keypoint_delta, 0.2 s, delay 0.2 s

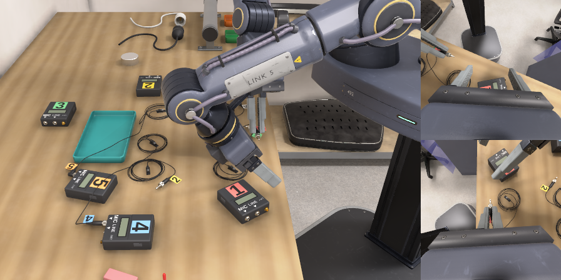R 97 510 761, 4 85 -53, -100 0 -7, 7. L 95 506 633, 60 77 21, 33 0 -95, 83. Camera 586, 0 58 81, 100 0 0

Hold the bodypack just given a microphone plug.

R499492517492501499506501500 L489501552437503407563502410
